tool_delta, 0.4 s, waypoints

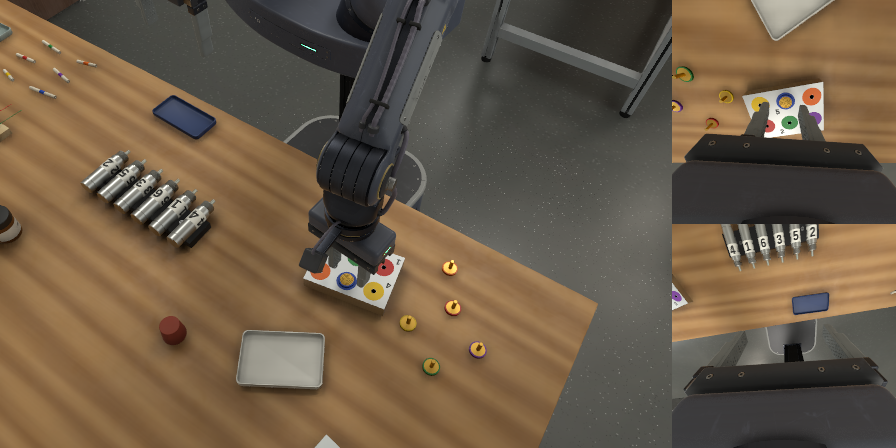R -231 493 684, 0 100 0, -79 0 62, 110. L 26 680 386, 0 100 0, -79 0 62, 42. Camera 745, 1 83 56, 100 -1 0

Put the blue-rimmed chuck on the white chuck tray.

R500500500500500500500 L500501529
